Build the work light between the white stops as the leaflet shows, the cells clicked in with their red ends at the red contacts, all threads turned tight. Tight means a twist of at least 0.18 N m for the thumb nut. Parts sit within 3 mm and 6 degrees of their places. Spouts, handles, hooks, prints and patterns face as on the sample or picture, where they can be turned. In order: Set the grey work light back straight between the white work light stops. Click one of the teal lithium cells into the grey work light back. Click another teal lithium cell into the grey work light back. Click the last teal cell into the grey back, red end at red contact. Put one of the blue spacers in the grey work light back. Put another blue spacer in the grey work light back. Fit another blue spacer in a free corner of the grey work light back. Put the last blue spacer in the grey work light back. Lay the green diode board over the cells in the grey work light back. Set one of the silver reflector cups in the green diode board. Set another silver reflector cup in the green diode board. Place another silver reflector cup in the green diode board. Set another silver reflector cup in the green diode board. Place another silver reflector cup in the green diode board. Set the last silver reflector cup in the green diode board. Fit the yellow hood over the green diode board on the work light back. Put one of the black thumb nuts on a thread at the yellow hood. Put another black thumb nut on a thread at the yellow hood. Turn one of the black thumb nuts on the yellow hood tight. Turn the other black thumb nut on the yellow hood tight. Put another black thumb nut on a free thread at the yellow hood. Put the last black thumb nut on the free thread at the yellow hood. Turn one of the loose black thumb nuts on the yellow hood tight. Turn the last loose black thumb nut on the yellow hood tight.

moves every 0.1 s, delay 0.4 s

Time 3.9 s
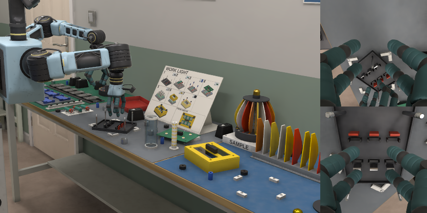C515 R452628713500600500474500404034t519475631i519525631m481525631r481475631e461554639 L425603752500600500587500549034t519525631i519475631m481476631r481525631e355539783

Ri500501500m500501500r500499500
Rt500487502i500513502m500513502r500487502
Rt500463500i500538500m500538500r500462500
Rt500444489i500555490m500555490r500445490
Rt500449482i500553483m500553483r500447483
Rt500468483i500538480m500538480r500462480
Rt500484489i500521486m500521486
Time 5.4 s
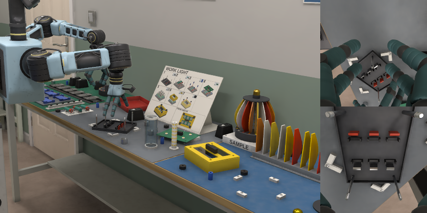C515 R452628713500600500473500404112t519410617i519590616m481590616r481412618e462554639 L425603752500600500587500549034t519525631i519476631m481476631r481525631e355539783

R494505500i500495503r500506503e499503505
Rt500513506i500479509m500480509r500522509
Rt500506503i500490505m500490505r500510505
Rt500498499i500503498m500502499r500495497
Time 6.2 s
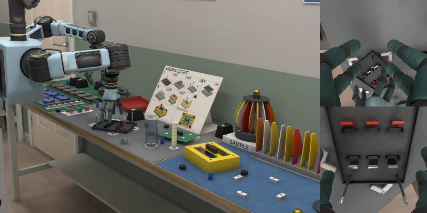C515 R447634714500600500472500404112t519429627i519568628m481569628r481434629e461555642 L425603752500600500587500549034t519525631i519476631m481476631r481525631e355539783

Ri500501500r500499500
R499500499
R499502500
R499508500
R500514500
R500519499
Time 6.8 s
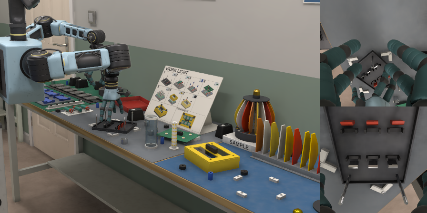C515 R447634714500600500472500404112t519423624i519577624m481577624r481423624e461555642 L425603752500600500587500549034t519525631i519475631m481476631r481525631e355539783

R499522499
R499520499
R499515499
R499509499
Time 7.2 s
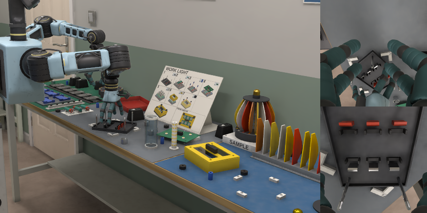C515 R447637714500600500472500404112t519423624i519577624m481577624r481422624e461556643 L425603752500600500587500549034t519525631i519475631m481476631r481525631e355539783

hold
R499502499
hold
R500500499
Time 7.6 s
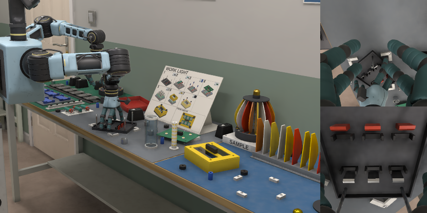C515 R447643714500600500472500404112t519423624i519577624m481577624r481422624e460560644 L425603752500600500587500549034t519525631i519475631m481476631r481525631e355539783

hold
Rt500507504i500494504m500494504r500507504 L500498499t500507500i500492500m500492500r500508500
Rt500512507i500489507m500490507r500512507 L501495497t500519500i500480500m500480500r500519500
Rt500512506i500489506m500489506 L503492496500499501500t500521500i500478500m500478500r500522500
Rt500499500i500499500m500499500r500499500 L503493497
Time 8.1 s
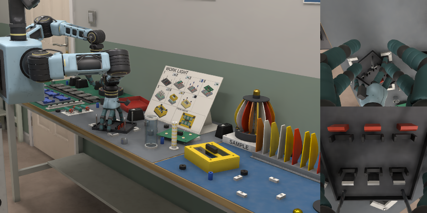C515 R447644714500600500472500404112t519423624i519577624m481577624r481422624e460560644 L425603752500600500587500549034t519525631i519476631m481476631r481525631e355539783

Rt500507503i500487505m500487505r500511504
Rt500517505i500473507m500473507r500526507 L500498499500500500500
Rt500525507i500463508m500463508r500537508 Lt500501500
L499499499
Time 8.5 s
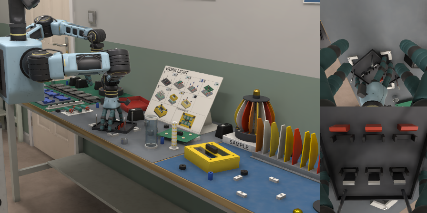C515 R447644714501600500472500404112t519428628i519573628m481573628r481428628e460560644 L425601752500600500587500550070t519544631i519458631m481458631r481542631e355539782

hold
hold
R499499499
R499493499500503500500
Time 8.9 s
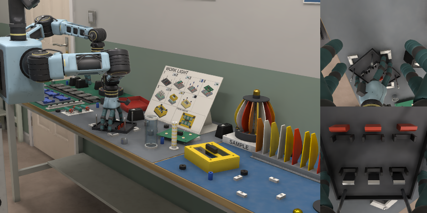C515 R447643714501600500472500404112t519429628i519571628m481571628r481429628e460560644 L426601752500600500587500550079t519548631i519453631m481453631r481548631e356539782

R499485498500509500500
R500480498500524500500
R500480497500538500500
R500486497500543500500
R500492497500539500500
R500493498500526500500
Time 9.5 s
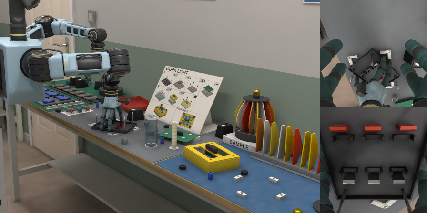C515 R447642714500600500469500405112t519430628i519571628m481571628r481429628e461560644 L426601752500600500587501550079t519548631i519453631m481453631r481548631e356539782

hold
hold
hold
hold
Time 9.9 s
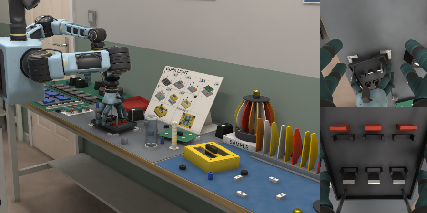C515 R447638713500600500432500427112t519430628i519571628m481571628r481429628e461557642 L426601752500600500587500550079t519548631i519453631m481453631r481548631e356539782

hold
R499499499499499499500
R499501499499499498500
R500503499
R500504499
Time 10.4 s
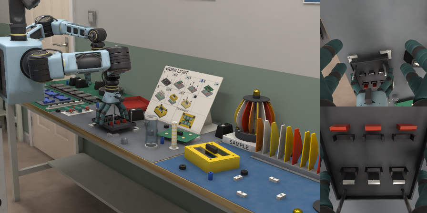C515 R447637713500600500424500435112t519430628i519571628m481571628r481429628e461557642 L426601752500600500587500550079t519548631i519453631m481453631r481548631e356539782

R499504499
R499505498
R499505498
R499505499
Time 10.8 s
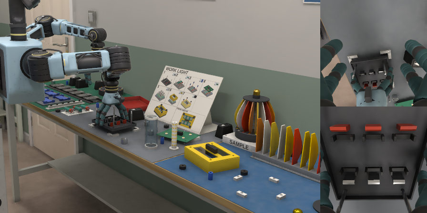C515 R447638713501600499425500434112t519430628i519571628m481571628r481429628e461557643 L426601752500600500587500550079t519548631i519453631m481453631r481548631e356539782

R499505499
R499505499
R499504499
hold
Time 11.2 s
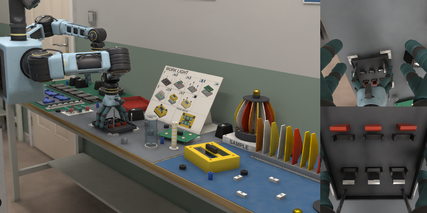C515 R447641713501600499425500434112t519430628i519571628m481571628r481429628e461558643 L426601752500600500587500550079t519548631i519453631m481453631r481548631e356539782

hold
hold
R499501499t500514504i500479506m500479506r500520506
Rt500502501i500497501m500497501r500503501
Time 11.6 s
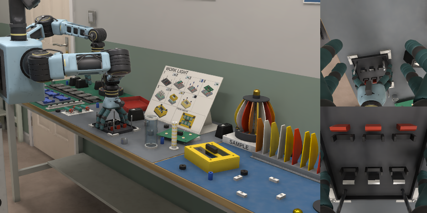C515 R447643713501600499424500434112t519430628i519571628m481571628r481429628e461560643 L426601752500600500587501550079t519548631i519453631m481453631r481548631e356539782

R499500499t500498499i500502499m500502499r500498499
Rt500496498i500503498m500503498r500497498
Rt500493495i500507495m500507495r500493495
Rt500493495i500507495m500507495r500493495
Rm500505497
Rt500498499
Ri500501500r500499500
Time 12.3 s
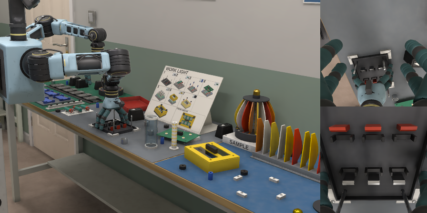C515 R447644713501600499425500434112t519427627i519573627m481573627r481426627e461560644 L426601752500600500587500550079t519548631i519453631m481453631r481548631e356539782

hold
hold
hold
R500497499
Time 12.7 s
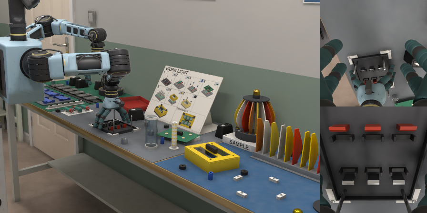C515 R447643713501600499425500434112t519420622i519580622m481580622r481420622e461560644 L426601752500600500587500550079t519548631i519453631m481453631r481548631e356539782

R500490499
R499480499
R499468500e500483496
R499460499e499478496
R499459499
R499466499
R499478499
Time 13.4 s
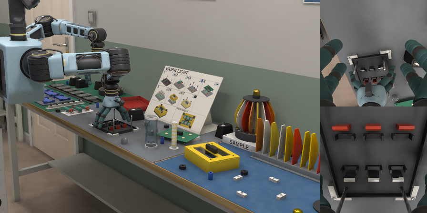C515 R447641713501600499425501434112t519420622i519580622m481580622r481420622e461559643 L426601752500600500587500550079t519548631i519453631m481453631r481548631e356539782

hold
hold
hold
hold
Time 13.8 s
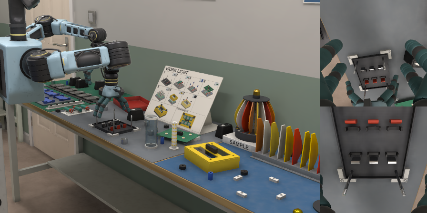C515 R447628713502600500425501434112t519420622i519580622m481580622r481420622e461552641 L426601752500600500587500550079t519548631i519453631m481453631r481548631e356539782

R495498501501501501500t500510507i500489507m500490507r500512507 L497504499498500498500t500491500i500510500m500510500r500490500e496500502
R491496503502501502500t500513508i500487508m500487508r500514508 L495508498496500497500t500488500i500512500m500512500r500488500
R487495504503501503500t500513507i500487507m500487507r500514507 L494511498494500496500t500488500i500512500m500512500r500488500
R485495504503501503500t500513503i500487504m500486504r500512504 L493512497492499495500t500488500i500512500m500512500r500488500
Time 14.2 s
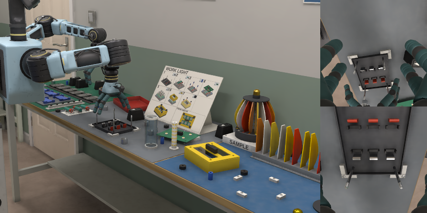C515 R447626713501600499425500434112t519420622i519580622m481580622r481420622e460551641 L426601752500600500587500550079t519548631i519453631m481453631r481548631e356539782

R485495504504502503500t500511502i500488502m500488502r500510502 L492514497491499494500t500488500i500512500m500512500r500488500
R485495504504502503500t500513501i500486501m500487501r500514501 L491516497489499494500t500488500i500512500m500512500r500488500
R482495506505502504500t500512500i500488500m500488500r500513500 L490519497488499493500t500496500
R478495507506502505500t500511500i500489500m500489500r500511500 L489521497487499493500t500494498i500509498m500509498r500491498
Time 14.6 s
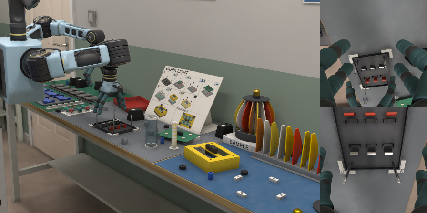C515 R445625714499600501424500435112t519433630i519568630m481568630r481433630e460551641 L425603751503600495587500550056t519536631i519464631m481464631r481536631e353539783

R475496508506503505500t500510500i500489500m500489500r500511500 L488521497487499493500t500496500i500504500m500504500r500496500
R474496508507503506500t500511500i500489500m500489500r500512500 L489519497488499493500t500493499i500509498m500509498r500491498
R473496508507503506500t500511500i500489500m500489500r500511500 L491516497490499494500t500487496i500519493m500519493r500481493
R473495508507503506500t500511500i500489500m500489500r500511500 L492514497491499495500t500497499i500505499m500505499r500495499
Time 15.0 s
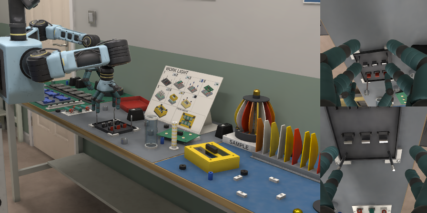C515 R439623716495600506423500437087t519449631i519552631m481552631r481448631e461551640 L422609750510598483586500551032t519524631i519476631m481476631r481524631e347544787

R474496507507503505500t500512500i500489500m500489500r500512500 L494512498493500496500t500504501i500494502m500494502r500506502
R474497508507503505500t500512500i500488500m500488500r500512500 L494511498493500496500t500507503
R474498508508503505500t500512500i500488500m500488500r500512500 L496508498
R474498508508503505500t500506500i500488500m500488500r500511500 L497504499r500503501
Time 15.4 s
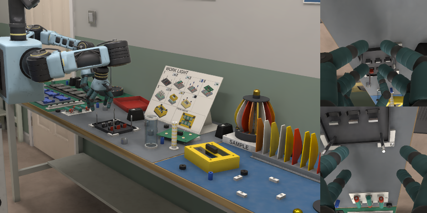C515 R431622719489599514420500439061t519462632i519540631m481540631r481460631e461551641 L419615749518594471585500552008t519513629i519489627m481489627r481511627e338551789

R473499507508503505500t500505500i500494500m500494500r500506500
R474499507507503505500t500503499i500498499m500498499r500502499
R478499506506502505500t500507498i500491497m500492497r500509497
R482499505505502504500t500500499i500498500m500498500r500502500
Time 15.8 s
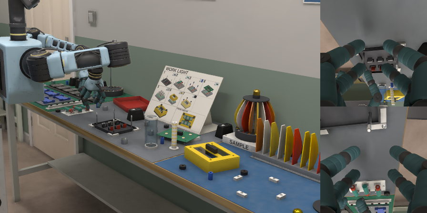C515 R422621722485596522418500442033t519477632i519527632m481527632r481474631e461552641 L418619749522591465585500552023t519520631i519481631m481481631r481519631e334554790

R485499503505501503500t500499500
R487499503504501502500t500497501i500502501
R487499503504501502500
R488499503504501502500
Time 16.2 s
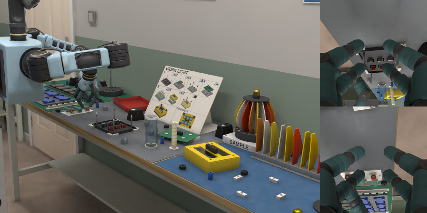C515 R414621725480594529417500445020t519483630i519519630m481519630r481481630e460554642 L418619749522591464585500552024t519520631i519480631m481480631r481520631e333555790

R491499502
R495499500
hold
hold
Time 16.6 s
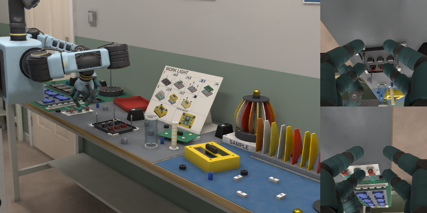C515 R410621726478592534416500446024t519480631i519520631m481520631r481480631e460554643 L418619749522591464585500552024t519520631i519480631m481480631r481520631e333555790

hold
B501504502
B504514509
B509528518
B512541526
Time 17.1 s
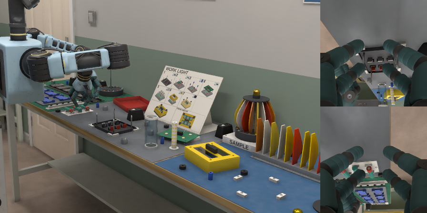C515 R408621727477591536416500446024t519480631i519520631m481521631r481480631e460555644 L418619749522591464585500552024t519520631i519480631m481480631r481520631e333555790

B514549531
B515551532
B514547529
B511537523
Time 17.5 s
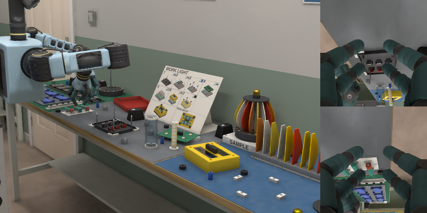C515 R405620733476590536417500444024t519480631i519520631m481521631r481480631e459555653 L414618755523591466584500554024t519520631i519480631m481480631r481520631e328555796

B506523515
hold
hold
hold
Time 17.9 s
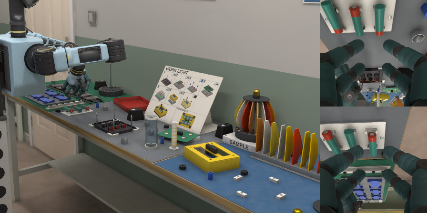C515 R391621761473591532423500437024t519480631i519520631m481521631r481480631e453555684 L398619784526591467578500562024t519520631i519480631m481480631r481520631e309555814

hold
hold
hold
hold
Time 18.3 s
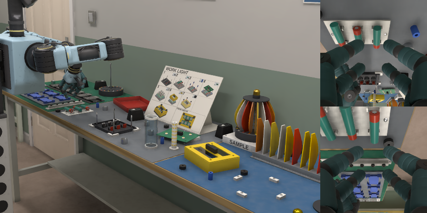C515 R386620767473591532424500435024t519480631i519520631m481521631r481480631e451555692 L393619790527591468577500564024t519520631i519480631m481480631r481520631e304555819

hold
hold
hold
hold
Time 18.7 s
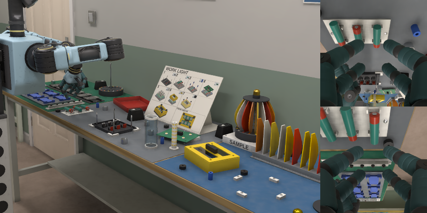C515 R387621767472591532424500435024t519480631i519520631m481521631r481480631e450555693 L393619791527591468577500564024t519520631i519480631m481480631r481520631e304555819

R500503497
R501507494
R502508493
R502507494
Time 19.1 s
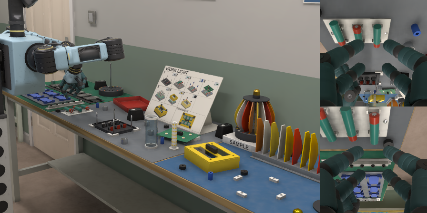C515 R387621767472591532424500435024t519480631i519520631m481521631r481480631e450555693 L393619790527591468577500564024t519520631i519480631m481480631r481520631e304555819

R502505496
R501504497
R501503497
R500504497
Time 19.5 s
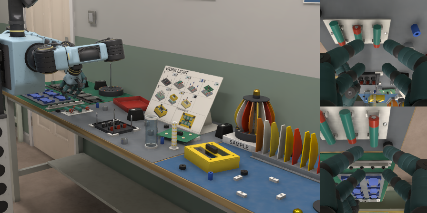C515 R387622766472591532424500435024t519480631i519520631m481521631r481480631e451555692 L393619790527591468577500564024t519520631i519480631m481480631r481520631e304555819

R497511501
R493520506
R489529512
R486533514
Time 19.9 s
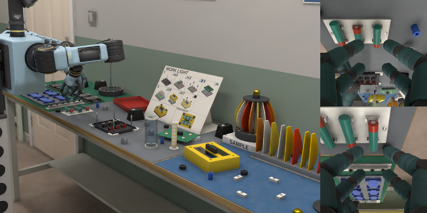C515 R387624765472591532424500435024t519480631i519520631m481521631r481480631e451556691 L393619790527591468577500564024t519520631i519480631m481480631r481520631e304555819

R488530513
R490524509
R494514505
hold
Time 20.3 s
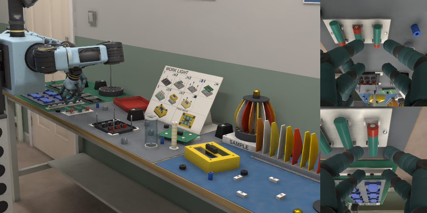C515 R386630767472591532424500435024t519480631i519520631m481521631r481480631e450559694 L393619790527591468577500564024t519520631i519480631m481480631r481520631e304555819

hold
hold
hold
Rt500510500i500495500m500494500r500505500
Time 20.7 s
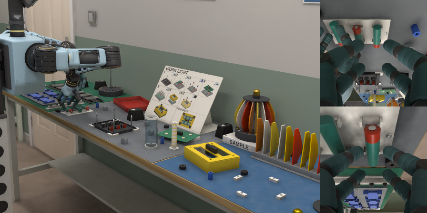C515 R382638771472591532424500435024t519480631i519520631m481521631r481480631e447565700 L393619790527591468577500564024t519520631i519480631m481480631r481520631e304555819

hold
Rt500506500i500495500m500494500r500505500
Rt500499499i500495500m500494500r500505500
R499499498i500499500m500495500r500505500
Rt500515494i500483493m500484493r500516493
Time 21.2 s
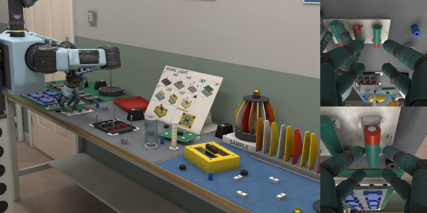C515 R382639771472591532424500435021t519482631i519519631m481519631r481481631e446565700 L393619790527591468577500564024t519520631i519480631m481480631r481520631e304555819

Rt500527487i500468481m500470481r500531481
Rt500534480i500459468m500463469r500537469 L499499500
Ri500458468m500467473r500533473 L492500508
R499499498t500531481 L482500520
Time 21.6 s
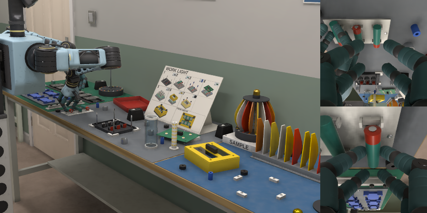C515 R382639771473591532424500435016t519483631i519515632m481512631r481487631e447565700 L393619790527591468577500564024t519520631i519480631m481480631r481520631e304555819

R499493498 L470501535
R499485498 L460502547
R502474497 L453503555500499500500
R508465494e507479488 L450503558
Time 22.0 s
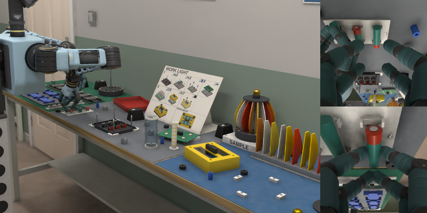C515 R382639771472591532424500435010t518487630i519514631m481504628r481495628e447565700 L392619791527591468577500564024t519520631i519480631m481480631r481520631e303555819

R520457489 L450503559
R533456482 L452502557
R545465476 L459502548
R551477472 L469501536
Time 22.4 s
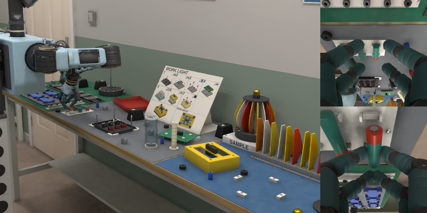C515 R382635771473591532424500435010t518488630i519514631m481504628r481495628e447563699 L381619805528590468577500564024t519520631i519480631m481480631r481520631e290558816

R547488474500499500500 L481501521
R538495478 L491500510
R523498486
R511500493t500530482i500458467 L498499501
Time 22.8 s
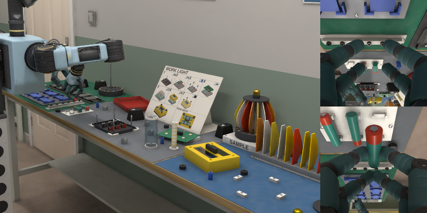C515 R391621767473591532424500435010t518488630i519514631m481504628r481495628e452556689 L365621823528590467576500565024t519520631i519480631m481480631r481520631e279561812

hold
hold
hold
hold
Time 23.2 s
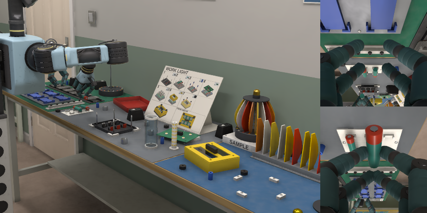C515 R405619760472590532425500434010t518488630i519514631m481504628r481495628e456556676 L360621829528591468576500565024t519520631i519480631m481480631r481520631e278562811

R500499498
hold
R500499498 L501499498
hold
hold
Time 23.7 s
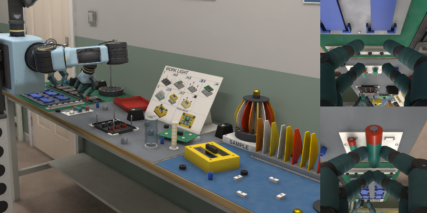C515 R406619759472591532425500434010t518488630i519514631m481504628r481495628e457556675 L360621829527591468576500565024t519520631i519480631m481480631r481520631e278562811

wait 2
B500497500
B500488500
B501475500
B501463500
